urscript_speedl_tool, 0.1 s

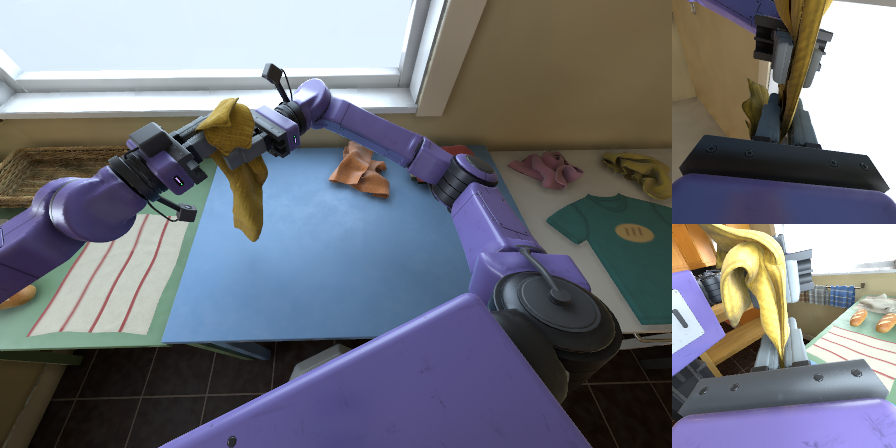R -183 301 329, -67 0 -74, -74 0 67, 9. L -175 244 341, 67 -7 74, -74 0 67, 16. Base. Head -24 57. Camera 1433, 0 84 54, 100 0 0

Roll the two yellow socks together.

speedl(in_tool([-0.037, 0.005, 0.002, 0.00, 0.00, 0.00]), a=5) # right
rq_move(243) # right
speedl(in_tool([0.000, 0.000, 0.000, 0.00, 0.00, 0.00]), a=5) # left
rq_move(212) # left
set_base([0.000, 0.000, 0.00])
set_head([0.00, 0.00])
